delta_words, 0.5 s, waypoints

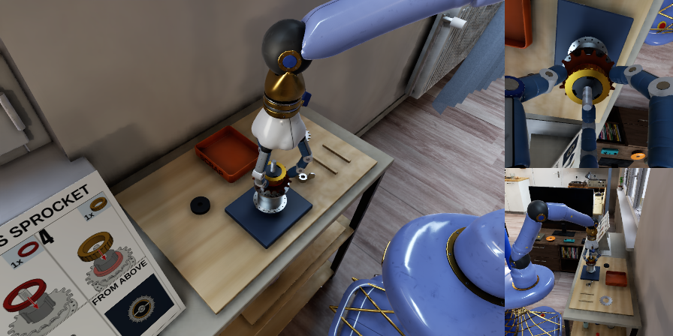R 53 488 428, -1 100 -1, 45 -1 -89, 53, tips 0 -35 146, 29 17 146, -30 17 146. Camera 635, 2 75 66, 100 -2 0

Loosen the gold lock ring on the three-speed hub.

R right 0 cw 62 open 4t500499500i502501500m498501500
